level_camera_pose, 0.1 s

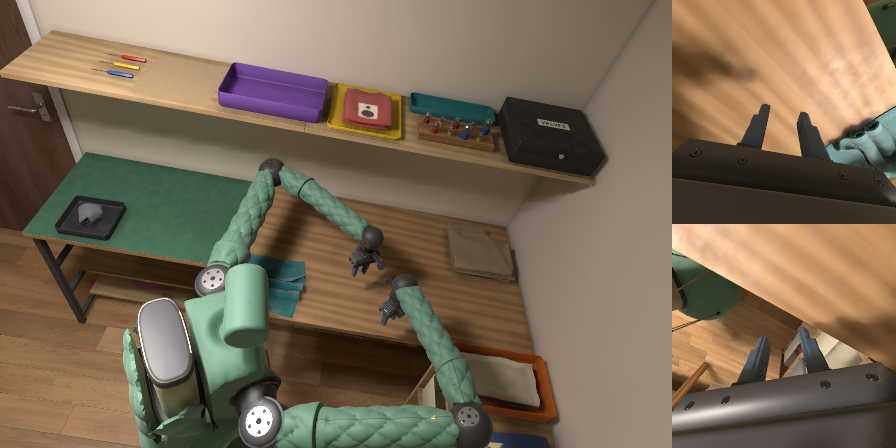R 408 1420 855, -4 100 -3, 81 5 59, 38. L 302 1419 1062, -5 100 -3, -90 -5 -44, 37. Base. Camera 1547, 11 73 68, 99 -15 0
R602855464496600497581505559038 L576855516495600497410495456037 B500500500

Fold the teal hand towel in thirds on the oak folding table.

L576855516495600497410494456036 B504488542
